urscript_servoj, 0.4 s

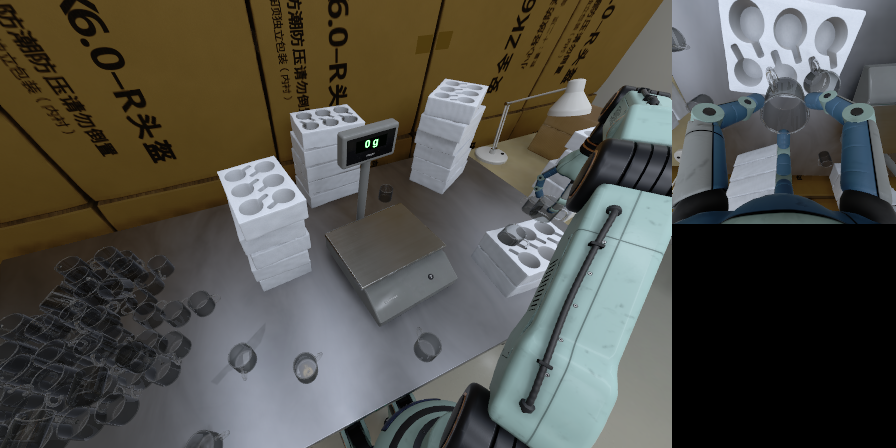R joints 63 47 47 8 83 -127, 299 -572 1043, -1 1 -100, 45 89 1, 53, tips 0 -33 146, 30 17 146, -30 17 146. Torso joints 257. Base. Head -22 47. Camera 48 179 1505, 63 -26 -73, -38 -93 0
servoj([1.0927, 0.8145, 0.8276, 0.1372, 1.4409, -2.2140])
rq_move(161)
set_thumb([0.000, -0.033, 0.146])
set_index([0.030, 0.017, 0.146])
set_middle([-0.030, 0.017, 0.146])
set_torso([0.257])
set_base([0.000, 0.000, 0.0000])
set_head([-0.3867, 0.8198])

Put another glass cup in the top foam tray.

servoj([1.0902, 0.8164, 0.8620, 0.1370, 1.3988, -2.2157])
rq_move(187)
set_thumb([0.000, -0.025, 0.144])
set_index([0.018, 0.010, 0.142])
set_middle([-0.018, 0.010, 0.142])
